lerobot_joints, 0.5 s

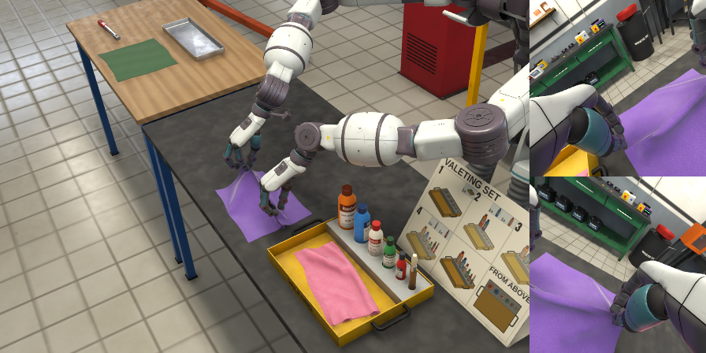R joints 92 55 -103 90 51 -49 63, 791 -370 97, 0 0 -100, 99 -17 0, 7, tips 20 55 153, 30 70 155, 6 94 154. L joints 88 10 -96 70 48 -58 65, 824 -148 87, 0 -1 -100, -98 17 0, 4, tips 22 -53 153, 30 -76 155, 6 -77 155. Torso joints 556. Base. Camera 1509 1013 1288, -38 -68 -63, -83 55 -9
{"right_j1.pos": 92.3, "right_j2.pos": 55.4, "right_j3.pos": -102.7, "right_j4.pos": 89.7, "right_j5.pos": 51.1, "right_j6.pos": -48.5, "right_j7.pos": 63.4, "right_grip.pos": 6, "right_thumb_x.pos": 19.5, "right_thumb_y.pos": 55.0, "right_thumb_z.pos": 152.7, "right_index_x.pos": 30.2, "right_index_y.pos": 70.1, "right_index_z.pos": 155.1, "right_middle_x.pos": 5.7, "right_middle_y.pos": 94.0, "right_middle_z.pos": 153.5, "left_j1.pos": 87.5, "left_j2.pos": 9.8, "left_j3.pos": -96.2, "left_j4.pos": 70.2, "left_j5.pos": 47.8, "left_j6.pos": -58.0, "left_j7.pos": 65.1, "left_grip.pos": 3, "left_thumb_x.pos": 21.5, "left_thumb_y.pos": -52.8, "left_thumb_z.pos": 153.1, "left_index_x.pos": 29.6, "left_index_y.pos": -76.4, "left_index_z.pos": 154.6, "left_middle_x.pos": 5.6, "left_middle_y.pos": -77.3, "left_middle_z.pos": 154.5, "t1.pos": 556.3, "forward.pos": 0.0, "left.pos": 0.0, "turn_left.pos": 0.0}

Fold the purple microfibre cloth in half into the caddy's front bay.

{"right_j1.pos": 92.3, "right_j2.pos": 55.3, "right_j3.pos": -102.7, "right_j4.pos": 89.5, "right_j5.pos": 51.2, "right_j6.pos": -48.5, "right_j7.pos": 63.2, "right_grip.pos": 0, "right_thumb_x.pos": 22.6, "right_thumb_y.pos": 66.2, "right_thumb_z.pos": 148.8, "right_index_x.pos": 29.2, "right_index_y.pos": 59.1, "right_index_z.pos": 151.1, "right_middle_x.pos": 5.7, "right_middle_y.pos": 93.9, "right_middle_z.pos": 153.6, "left_j1.pos": 87.5, "left_j2.pos": 9.8, "left_j3.pos": -96.1, "left_j4.pos": 70.1, "left_j5.pos": 48.0, "left_j6.pos": -58.0, "left_j7.pos": 64.9, "left_grip.pos": 0, "left_thumb_x.pos": 21.7, "left_thumb_y.pos": -51.7, "left_thumb_z.pos": 153.2, "left_index_x.pos": 29.5, "left_index_y.pos": -66.2, "left_index_z.pos": 154.8, "left_middle_x.pos": 5.6, "left_middle_y.pos": -67.6, "left_middle_z.pos": 154.6, "t1.pos": 556.0, "forward.pos": 0.0, "left.pos": 0.0, "turn_left.pos": 0.0}
